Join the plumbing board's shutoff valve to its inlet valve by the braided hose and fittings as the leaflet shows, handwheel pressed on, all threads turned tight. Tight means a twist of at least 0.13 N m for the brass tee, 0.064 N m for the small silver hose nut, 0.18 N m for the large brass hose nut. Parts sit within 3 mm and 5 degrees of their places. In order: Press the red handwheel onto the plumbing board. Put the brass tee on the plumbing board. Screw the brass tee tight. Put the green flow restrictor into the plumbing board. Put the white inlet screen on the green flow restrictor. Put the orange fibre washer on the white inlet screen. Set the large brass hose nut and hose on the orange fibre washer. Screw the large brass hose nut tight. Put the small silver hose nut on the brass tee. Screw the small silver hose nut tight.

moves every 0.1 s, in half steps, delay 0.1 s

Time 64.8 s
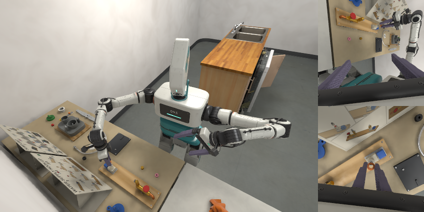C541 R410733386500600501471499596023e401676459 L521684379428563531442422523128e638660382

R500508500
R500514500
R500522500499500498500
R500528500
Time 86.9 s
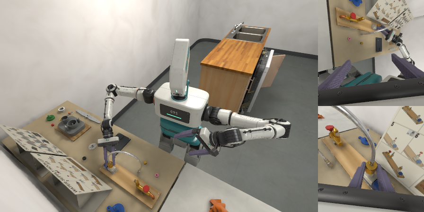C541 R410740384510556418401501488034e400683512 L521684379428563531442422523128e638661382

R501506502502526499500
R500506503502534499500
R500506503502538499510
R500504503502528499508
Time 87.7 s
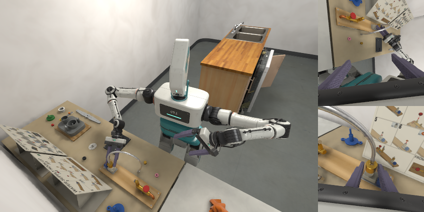C541 R409741384482556420403501523042e399685508 L521684379428563531442422523128e638661382

R499510498483500504500
R499514498480500507500
R502512499479500505497
R498508504485500503500
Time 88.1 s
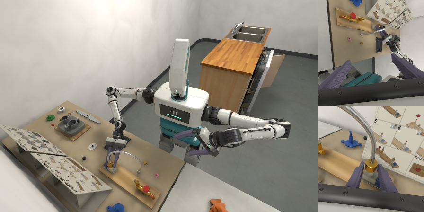C541 R409743384480548415403500523042e400687509 L521684379428563531442422523128e638661382

R493502507
R487500478
R480504438
R476506414
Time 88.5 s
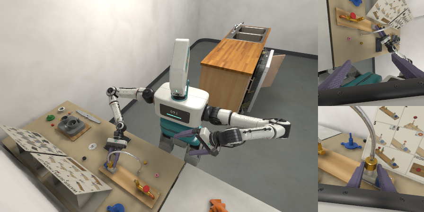C541 R408744383480542412403501522039e400688509 L521684379428563531442422523128e638661382

R475508410
R489504437
R507502475
R519498523
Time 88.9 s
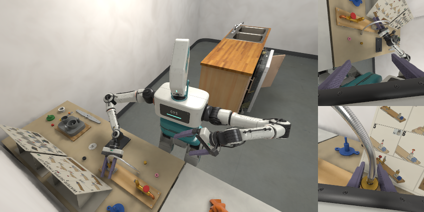C541 R405745366479542412403500523039e397693494 L521684379428563531442422523128e638661382

R522494565
R527492586
R525492587
R511494561
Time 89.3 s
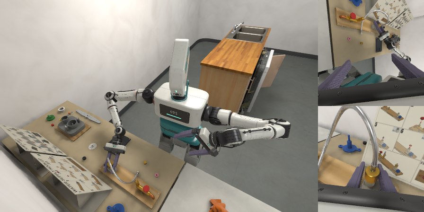C541 R408744377479542412403500523039e399691504 L521684379428563531442422523128e638661382

R494496526
R481502477
R478506435e485516442
R476508414e483516421
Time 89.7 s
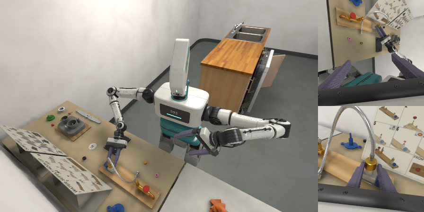C541 R409744383480542412403500522039e400689510 L521684379428563531442422523128e638661382

R476506411
R490504438
R509502474
R520498525
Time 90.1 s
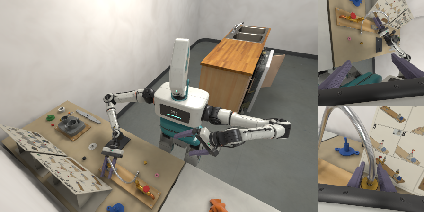C541 R405745367479542412403500523039e397693494 L521684379428563531442422523128e638660382

R522496565
R527494586
R527492589
R512494562
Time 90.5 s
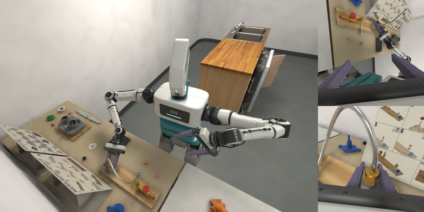C541 R408745375479542412403500523039e398691503 L521684379428563531442422523128e638661382

R494496526
R481502477
R478506435
R476506414
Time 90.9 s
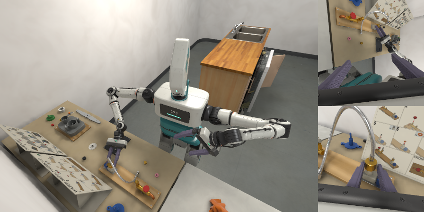C541 R409744383480542412403501522039e400689509 L521684379428563531442422523128e638661382

R476506411e488518420
R490504438e491506440
R507502475e497506472
R519498523e502500516
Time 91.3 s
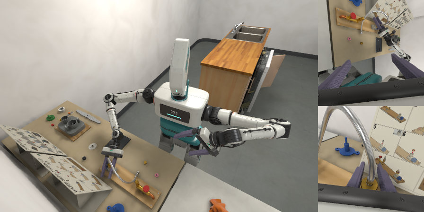C541 R405745366480542412403500523039e397693494 L521684379428563531442422523128e638661382

R522496565e505486555
R527492586
R527492589
R516494557
